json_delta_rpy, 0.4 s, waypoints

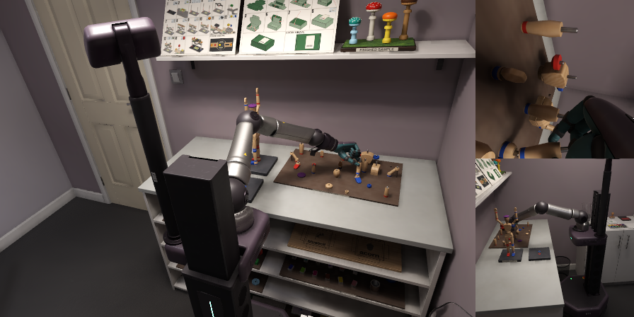R 655 -351 78, -33 -72 -60, 91 -42 1, 4, tips 4 33 122, 16 61 125, 6 45 63, -10 43 56, -22 42 51. Base. Camera -644 -398 859, 77 39 -50, 39 -91 -10

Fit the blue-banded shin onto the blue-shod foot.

{"arm": {"position": {"x": 0.0, "y": 0.0, "z": 0.1}, "grip": 0.18, "thumb": {"thumb_x": 7.6, "thumb_y": -9.4, "thumb_z": 1.4}, "index": {"index_x": 0.1, "index_y": 9.8, "index_z": 0.1}, "middle": {"middle_x": 0.0, "middle_y": -1.0, "middle_z": 5.5}, "ring": {"ring_x": 0.0, "ring_y": -2.5, "ring_z": 3.5}, "little": {"little_x": 0.0, "little_y": -0.5, "little_z": 3.0}}, "base": {"forward": -0.1, "left": 0.2, "turn_left": 0.0}}
